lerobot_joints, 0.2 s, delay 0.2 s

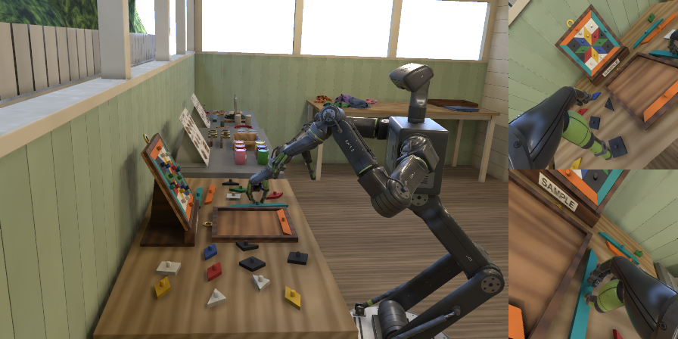R joints 93 11 -111 74 62 -53 71, 610 5 33, 0 0 -100, 99 14 0, 18, tips 15 30 124, 24 64 125, 6 64 125, -10 41 66, -21 39 59. L joints 56 64 -16 111 69 -103 26, 453 379 259, 0 0 -100, -100 0 0, 96, tips 15 12 123, 21 -106 124, 4 -106 125, -13 -107 122, -28 -104 102. Torso joints 355. Base. Camera 405 1772 666, 12 -95 -27, -99 -14 3
{"right_j1.pos": 92.8, "right_j2.pos": 10.9, "right_j3.pos": -111.0, "right_j4.pos": 73.9, "right_j5.pos": 61.6, "right_j6.pos": -52.8, "right_j7.pos": 71.2, "right_grip.pos": 19, "right_thumb_x.pos": 14.8, "right_thumb_y.pos": 30.3, "right_thumb_z.pos": 124.5, "right_index_x.pos": 23.6, "right_index_y.pos": 63.6, "right_index_z.pos": 125.4, "right_middle_x.pos": 6.5, "right_middle_y.pos": 63.7, "right_middle_z.pos": 125.2, "right_ring_x.pos": -9.6, "right_ring_y.pos": 40.5, "right_ring_z.pos": 66.4, "right_little_x.pos": -21.2, "right_little_y.pos": 38.9, "right_little_z.pos": 59.4, "left_j1.pos": 56.1, "left_j2.pos": 64.2, "left_j3.pos": -15.7, "left_j4.pos": 110.8, "left_j5.pos": 68.7, "left_j6.pos": -103.1, "left_j7.pos": 26.2, "left_grip.pos": 100, "left_thumb_x.pos": 15.0, "left_thumb_y.pos": 12.0, "left_thumb_z.pos": 123.1, "left_index_x.pos": 21.1, "left_index_y.pos": -105.7, "left_index_z.pos": 124.2, "left_middle_x.pos": 4.0, "left_middle_y.pos": -106.2, "left_middle_z.pos": 125.3, "left_ring_x.pos": -12.6, "left_ring_y.pos": -106.9, "left_ring_z.pos": 121.5, "left_little_x.pos": -28.2, "left_little_y.pos": -104.4, "left_little_z.pos": 102.2, "t1.pos": 355.1, "forward.pos": 0.0, "left.pos": 0.0, "turn_left.pos": 0.0}

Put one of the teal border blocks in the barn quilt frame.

{"right_j1.pos": 92.5, "right_j2.pos": 10.8, "right_j3.pos": -111.4, "right_j4.pos": 73.8, "right_j5.pos": 61.3, "right_j6.pos": -52.4, "right_j7.pos": 71.5, "right_grip.pos": 3, "right_thumb_x.pos": 14.8, "right_thumb_y.pos": 38.2, "right_thumb_z.pos": 124.5, "right_index_x.pos": 23.6, "right_index_y.pos": 55.3, "right_index_z.pos": 125.4, "right_middle_x.pos": 6.5, "right_middle_y.pos": 55.3, "right_middle_z.pos": 125.2, "right_ring_x.pos": -9.6, "right_ring_y.pos": 40.6, "right_ring_z.pos": 66.5, "right_little_x.pos": -21.0, "right_little_y.pos": 38.8, "right_little_z.pos": 59.4, "left_j1.pos": 56.5, "left_j2.pos": 64.1, "left_j3.pos": -15.9, "left_j4.pos": 110.7, "left_j5.pos": 68.7, "left_j6.pos": -103.3, "left_j7.pos": 26.2, "left_grip.pos": 100, "left_thumb_x.pos": 15.0, "left_thumb_y.pos": 12.0, "left_thumb_z.pos": 123.1, "left_index_x.pos": 21.1, "left_index_y.pos": -105.7, "left_index_z.pos": 124.2, "left_middle_x.pos": 4.0, "left_middle_y.pos": -106.2, "left_middle_z.pos": 125.3, "left_ring_x.pos": -12.6, "left_ring_y.pos": -106.9, "left_ring_z.pos": 121.5, "left_little_x.pos": -28.2, "left_little_y.pos": -104.4, "left_little_z.pos": 102.2, "t1.pos": 353.6, "forward.pos": 0.0, "left.pos": 0.0, "turn_left.pos": 0.0}
